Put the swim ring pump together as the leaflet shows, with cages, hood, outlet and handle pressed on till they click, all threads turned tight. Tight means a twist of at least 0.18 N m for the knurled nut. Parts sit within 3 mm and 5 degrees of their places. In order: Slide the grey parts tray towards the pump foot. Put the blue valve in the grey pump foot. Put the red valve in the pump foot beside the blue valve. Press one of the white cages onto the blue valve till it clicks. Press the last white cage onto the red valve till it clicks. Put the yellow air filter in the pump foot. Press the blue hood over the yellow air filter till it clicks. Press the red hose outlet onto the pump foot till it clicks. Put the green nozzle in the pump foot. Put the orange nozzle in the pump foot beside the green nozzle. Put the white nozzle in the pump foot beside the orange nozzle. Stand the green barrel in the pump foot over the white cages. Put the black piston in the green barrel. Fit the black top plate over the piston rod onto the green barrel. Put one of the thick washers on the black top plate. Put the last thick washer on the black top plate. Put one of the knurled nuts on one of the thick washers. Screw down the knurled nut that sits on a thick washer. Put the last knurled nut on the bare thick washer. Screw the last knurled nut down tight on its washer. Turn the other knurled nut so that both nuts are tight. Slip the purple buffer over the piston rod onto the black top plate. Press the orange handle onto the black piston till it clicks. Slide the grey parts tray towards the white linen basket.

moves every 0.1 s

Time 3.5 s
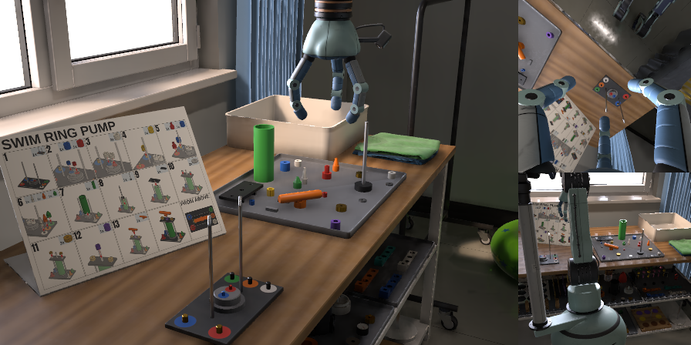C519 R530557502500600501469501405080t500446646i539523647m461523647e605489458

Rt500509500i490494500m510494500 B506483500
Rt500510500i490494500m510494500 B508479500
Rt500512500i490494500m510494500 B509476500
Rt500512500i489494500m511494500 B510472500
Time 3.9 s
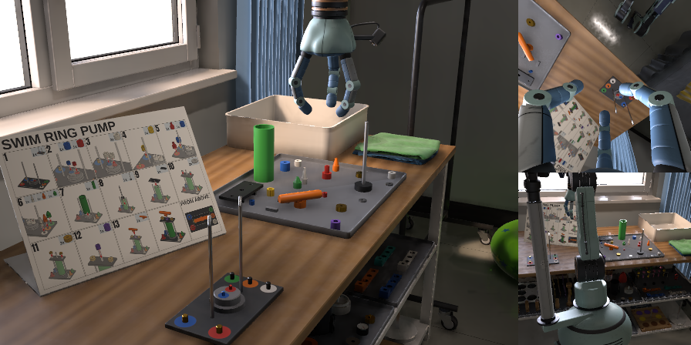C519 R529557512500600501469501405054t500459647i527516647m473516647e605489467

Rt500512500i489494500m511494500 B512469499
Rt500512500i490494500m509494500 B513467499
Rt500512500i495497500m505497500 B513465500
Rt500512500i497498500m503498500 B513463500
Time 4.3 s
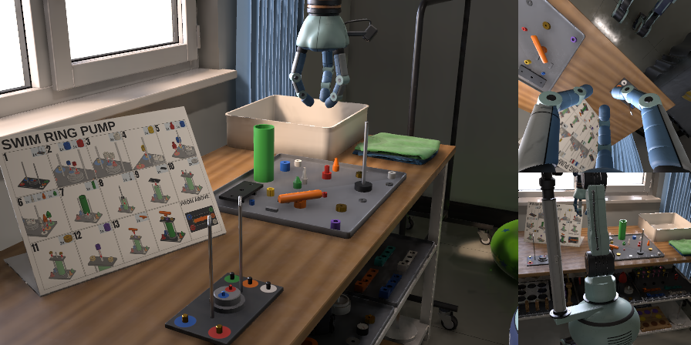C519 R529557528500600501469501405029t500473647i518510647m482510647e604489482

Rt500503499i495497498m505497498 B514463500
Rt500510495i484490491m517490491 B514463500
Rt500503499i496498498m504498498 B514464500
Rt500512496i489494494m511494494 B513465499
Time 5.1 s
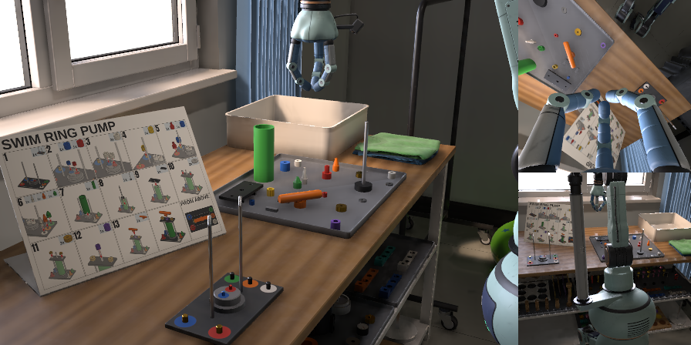C519 R528557560500600501468500405015t500482646i512507645m488507645e603489514

Rt500497502 B508479500
Rm498502501 B506484500
B504489500
B502494500
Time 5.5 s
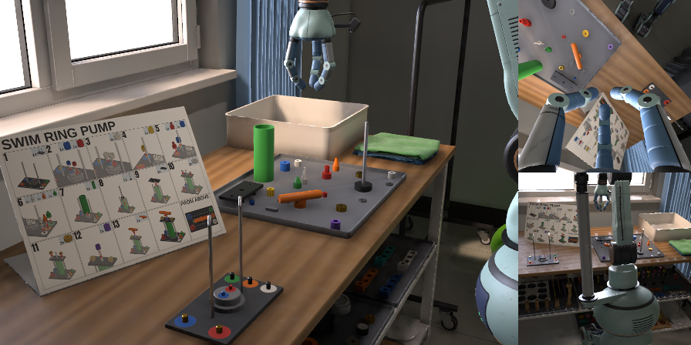C519 R527557566500600500468500405022t500481647i517509647m484509647e603489522

hold
hold
R504492499500505500500
R510486499499511499500
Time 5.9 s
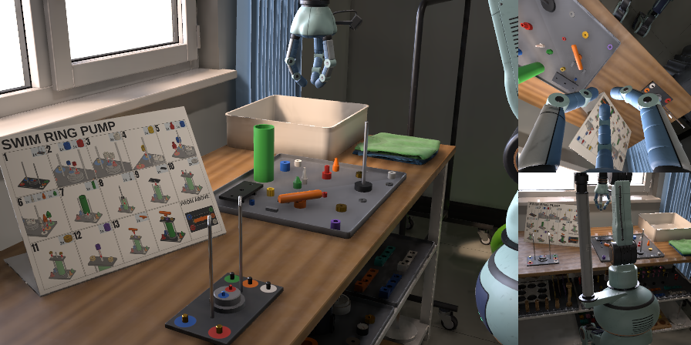C519 R529555566500600500463500407022t500481647i517509647m484510647e603489522

R519489498499515498500
R525498497499517498500
R524510496499518498500
R521520497499518498500
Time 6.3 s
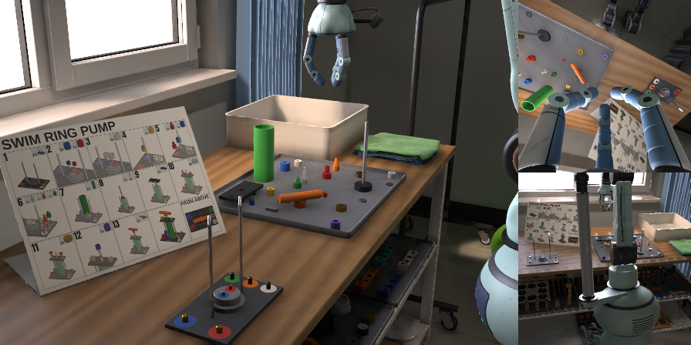C519 R538556565502600498441500419022t500481647i517509647m484510647e609487519

R516527498500518498500
R513528498500518498500
R511530499499518497500
R510530499499518497500
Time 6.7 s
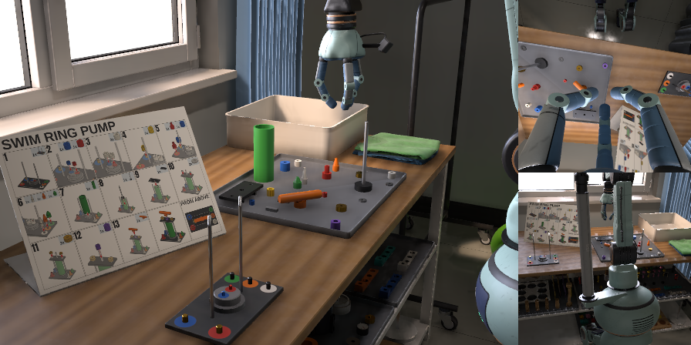C519 R544569564505600497421502438022t500481647i517509647m484510647e611487518

R508531499500519498500
R507530499501518498500
R507531499500518497500
R506531500500518498500
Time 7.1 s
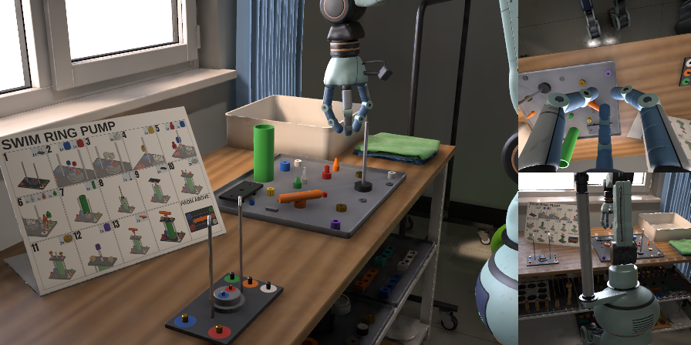C519 R547583564507600495407505463022t500481647i517509647m484510647e608487519

R506532500500518498500
R506531499501518497500
R505531499501518497500
R505531500501518498500
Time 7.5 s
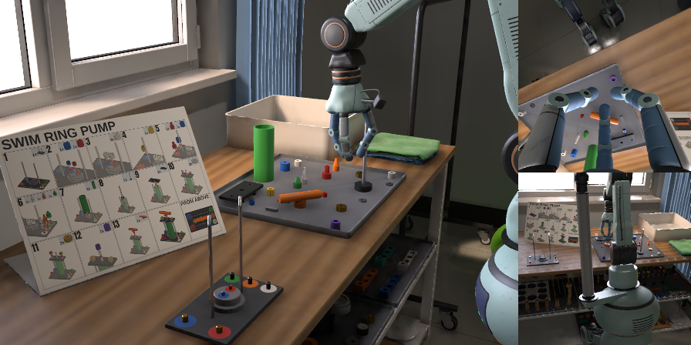C519 R550597564509599494401509489022t500481647i517509647m484510647e604489523

R506531500501518498500
R506531499501518497500
R507531499501518497500
R507531500501518497500
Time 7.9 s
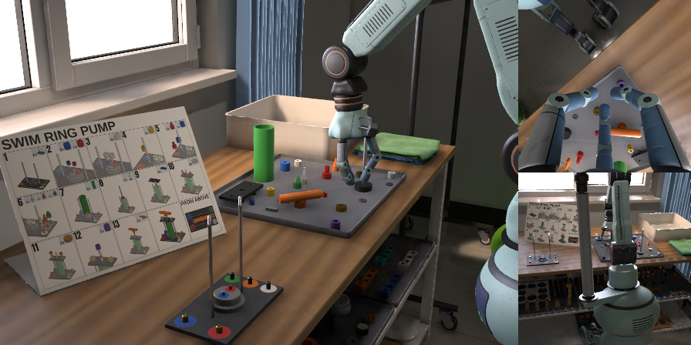C519 R553610563512599492402513517022t500481647i517509647m484510647e598491527

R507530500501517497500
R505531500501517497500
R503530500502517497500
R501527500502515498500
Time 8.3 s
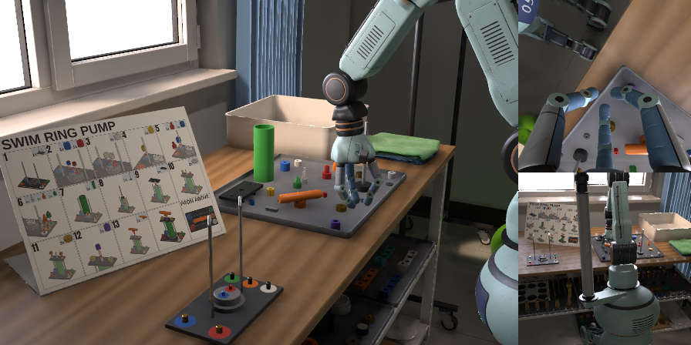C519 R555624563514599490411517541022t500481647i517509647m484510647e590495533

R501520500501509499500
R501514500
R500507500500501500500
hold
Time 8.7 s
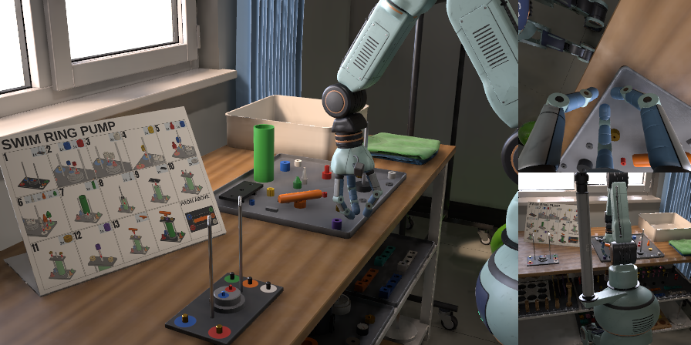C519 R555629563514598490413517547022t500481647i517509647m484510647e586498536

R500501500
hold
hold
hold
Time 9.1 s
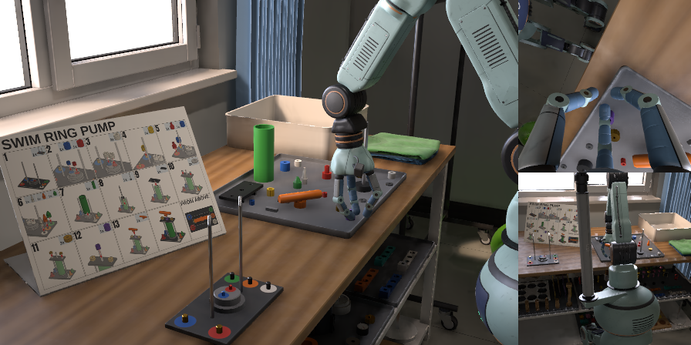C519 R555629564514598490413517547022t500481647i517509647m484510647e586498536

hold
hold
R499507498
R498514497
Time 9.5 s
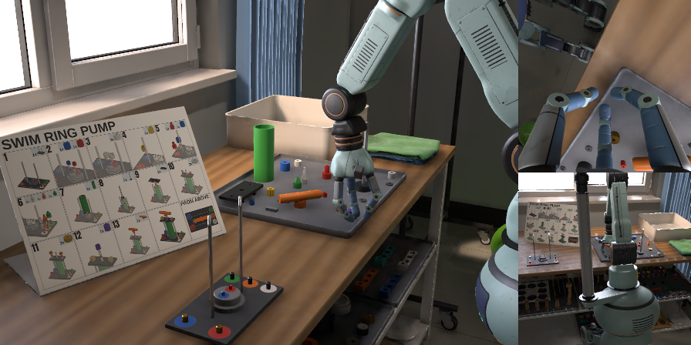C519 R555631563514598490413518547022t500481647i517509647m484510647e585499536

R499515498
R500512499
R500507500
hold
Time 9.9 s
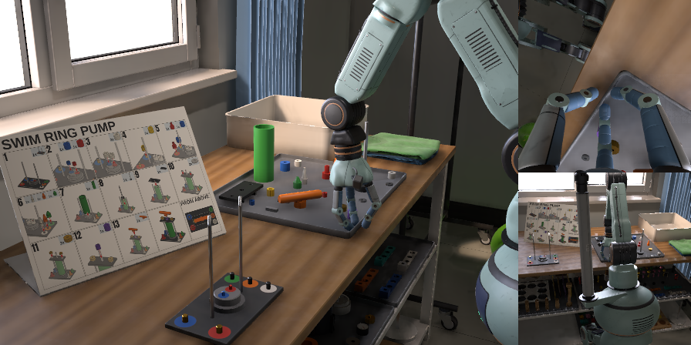C519 R554636563514598490413517547022t500481647i517509647m484510647e582501538

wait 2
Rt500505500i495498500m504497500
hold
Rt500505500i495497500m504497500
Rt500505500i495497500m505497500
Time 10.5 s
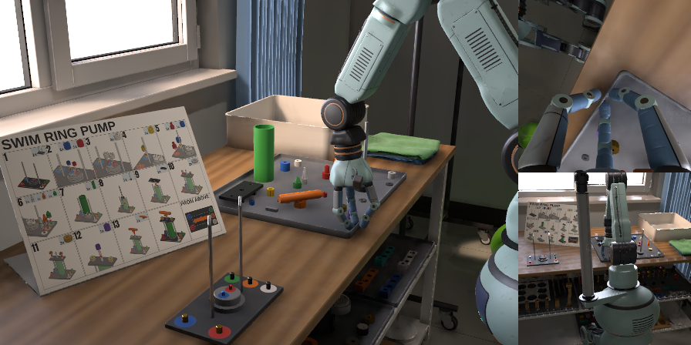C519 R554636563514598490413517547015t500485647i513508647m486508647e582501538

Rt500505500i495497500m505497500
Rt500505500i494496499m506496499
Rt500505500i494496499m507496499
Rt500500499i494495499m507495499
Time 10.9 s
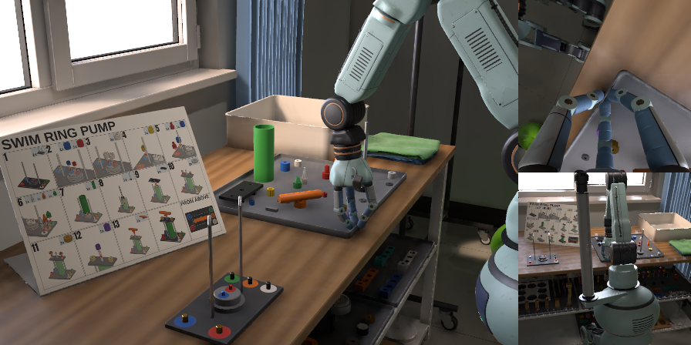C519 R554635563514598490413517547007t500490647i510507648m490507648e582501538

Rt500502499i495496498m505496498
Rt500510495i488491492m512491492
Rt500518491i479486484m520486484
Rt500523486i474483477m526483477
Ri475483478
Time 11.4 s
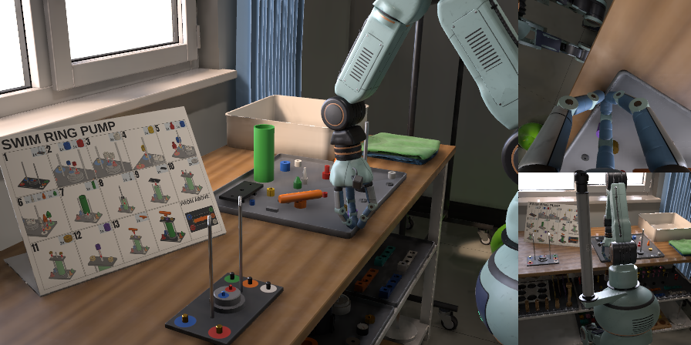C519 R554636563514599490413517547001t500491647i505506646m495506646e582501538

Rt500522486m524483479
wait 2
R501500497
R502500493
R504500487i476483479
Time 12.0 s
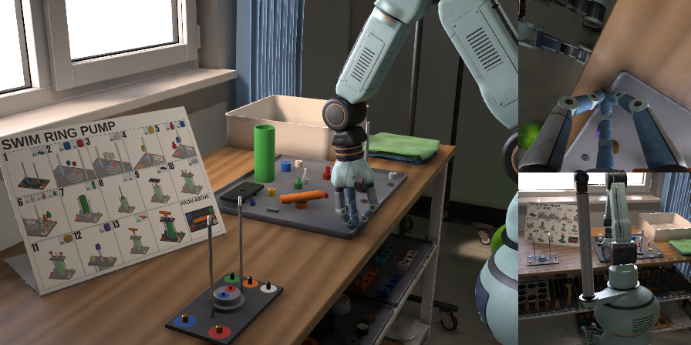C519 R555636561514599490413517547001t500491647i505506646m495506646e583501538

R505500483
R507499479
R507500477
R507500477
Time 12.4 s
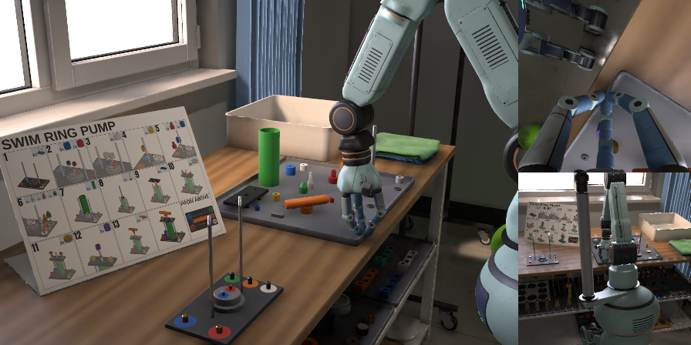C519 R557636552514599490413517547001t500491647i505506646m495506646e584499534

R507499477
R507500479
R506500481
R504499486
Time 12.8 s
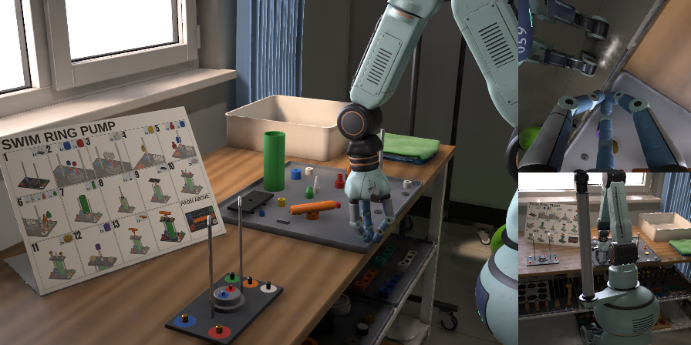C519 R560636543514599490413517547001t500491647i505506646m495506646e586497530

R503500491
R501500497
R500499500
R500500501
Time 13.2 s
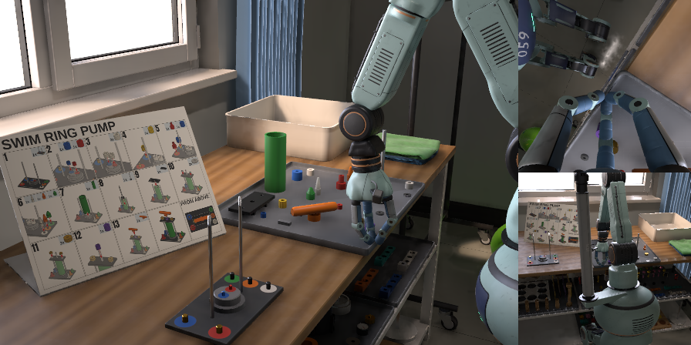C519 R560636542514599490413517547000t500491647i505506646m495506646e587496530

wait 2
Rt500519488i478485482m521485482
Rt500508494i491492491m509492491
Rt500495499i505500499m494500499
Rt500490500i511504500m489504500
Rt500490500
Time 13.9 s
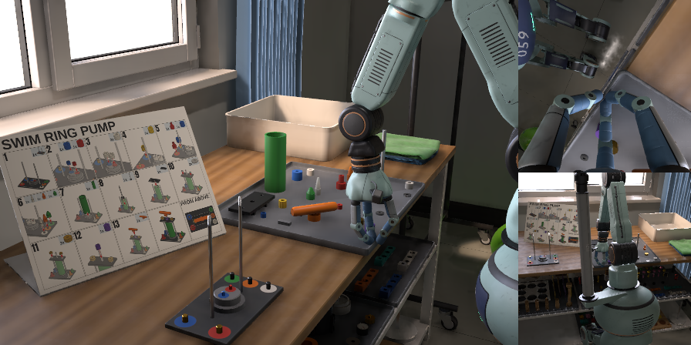C519 R560636542514598490413517547007t500487646i509506645m492506645e586496530

R500499500t500493501i509504502m491504502
Rt500498500i504501501m496501501
hold
Rt500501500
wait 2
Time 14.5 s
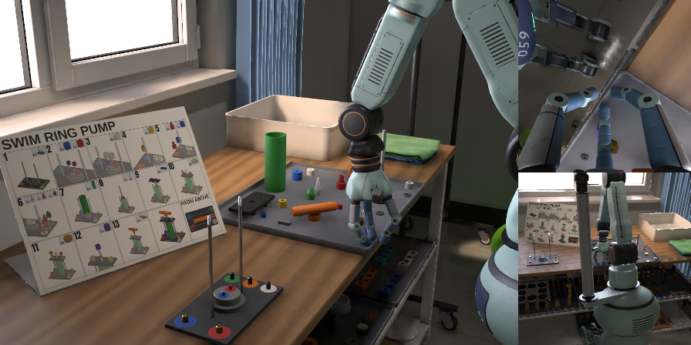C519 R560636542514598490413517547022t500481646i517509647m483509646e587496530

R500491500
R499482501
R493474504501500501500
R484469509502500502500
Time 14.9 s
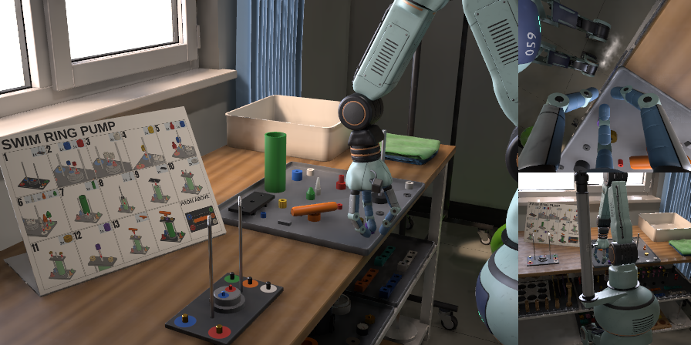C519 R559628543513599491413516547022t500481646i517509647m483509646e592493527

R474472515501500502500
R465477521501500502500
R459484526502500502500
R458490528502500502500
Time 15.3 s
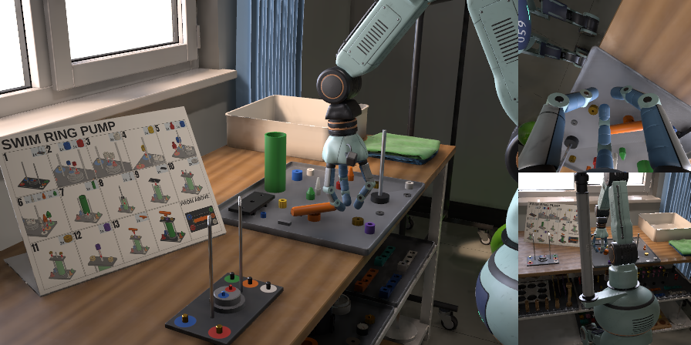C519 R545618552510599493413512547022t500481646i517509647m483509646e592493527

R458495529502500503500
R458499529502500503500
R458499529502501503500
R457499529502501503500
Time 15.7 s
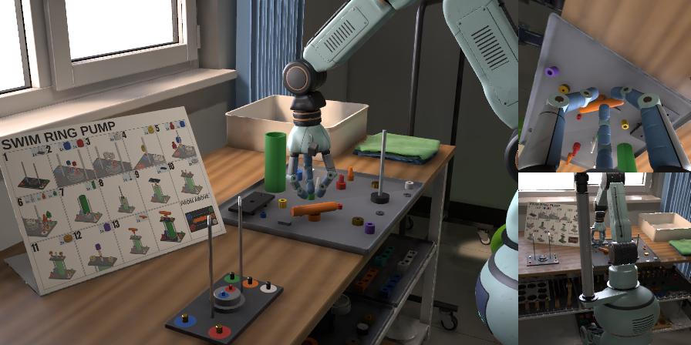C519 R526616565507600495413508548022t500481646i517509647m483509646e581500534

R458501528503500504500
R460504528503500504500
R465511525502500503500
R471518521502500503500
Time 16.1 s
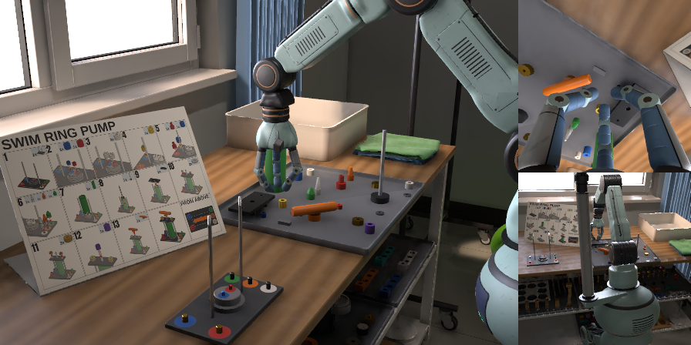C519 R509618576503600498412504548022t500481646i517509647m483509646e571510541

R480523514
R488523508502500502500
R495519504
R499513501
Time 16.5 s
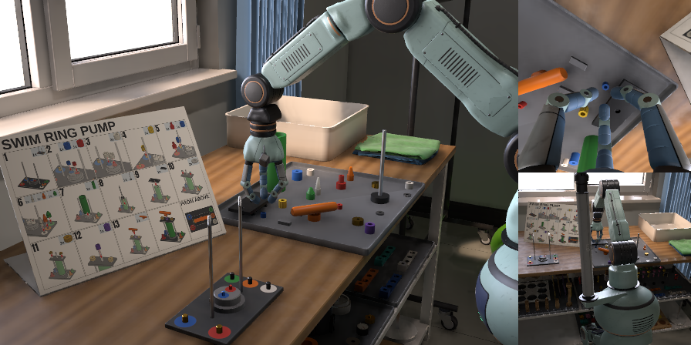C519 R503627581501600500412501548022t500481646i517509647m483509646e565517544

R500507500500500501500
hold
R500500500
hold
hold
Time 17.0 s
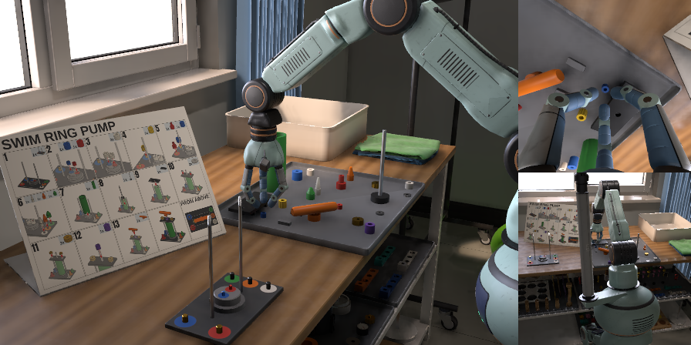C519 R503629581500600500412500548022t500481646i517509647m483509646e565517545

R501508498
R503516496
R502517496
R501513498
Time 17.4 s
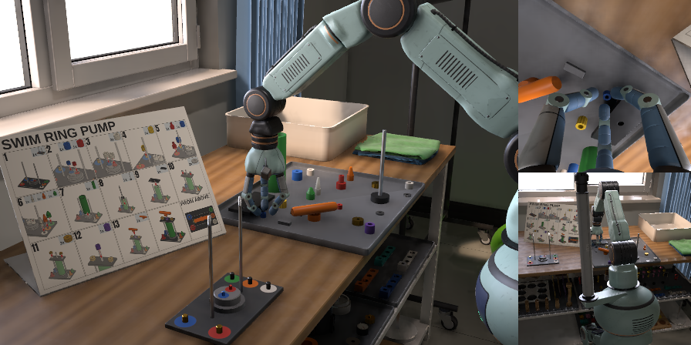C519 R503634580500600500412500548022t500481646i517509647m483509646e563519545

R500508500
hold
Ri500501500
Rm500501500
Rt500504500i495499500m504499500
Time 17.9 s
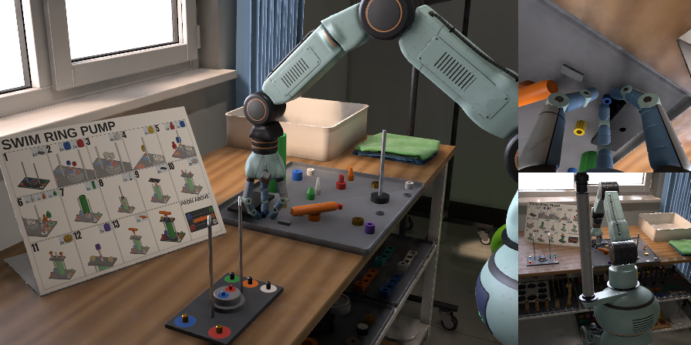C519 R503636580500600500412500548022t500481646i517509646m484509646e563520545

Ri496498500
R499501501t500505500i496498500m504498500
R498501501t500505500i496498500m504498500
Ri496498500m504498500
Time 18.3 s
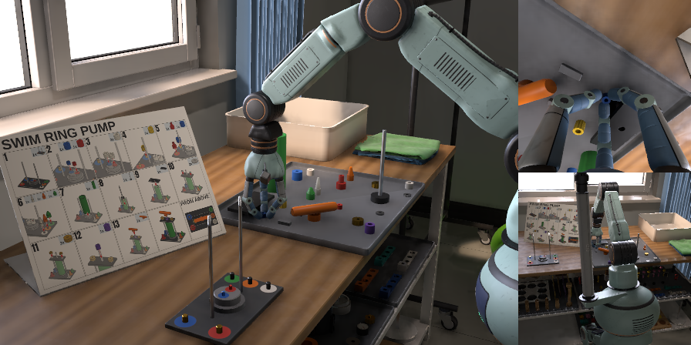C519 R503636580500600500412500548012t500487646i513507647m487506646e562520545

R499501500t500504500i500501500m500501500
Rt500505500
Rt500501499i497499499m503500499
Rt500503498i492496497m508496497
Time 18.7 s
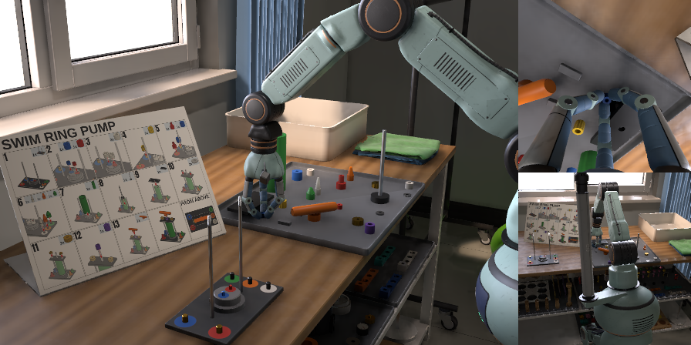C519 R503636580500600500412500548010t500490646i513507647m487507647e562520545

Rt500505496i488493494m512493494
Rt500507496i487493493m513493493
R500499500i488494494m512494494
R500491500500499500500
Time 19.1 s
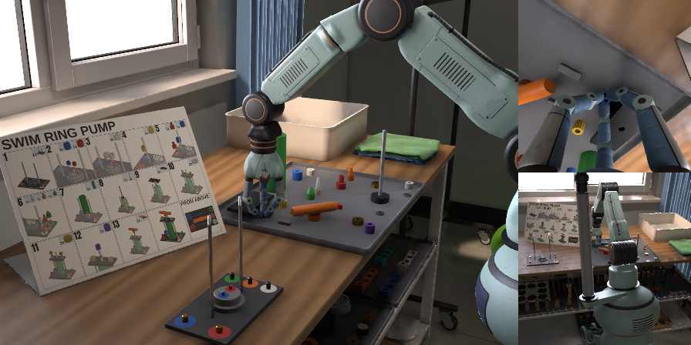C519 R503636580500600500412500548008t500490645i511505646m488506646e562520545

R500480499500498500500i488495494
R498468496500495500500
R494460493499493500500
R489456486499491501500
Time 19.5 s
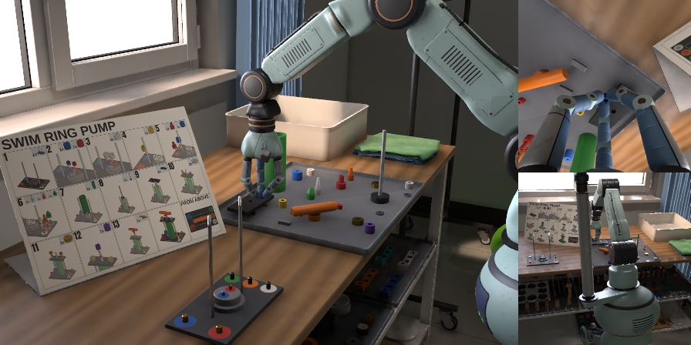C519 R502624578500600500409500542008t500490645i511505646m488506646e566515543

R485455478499489501500
R487458470499489500500
R491461464499489500500
R496466459499490501500
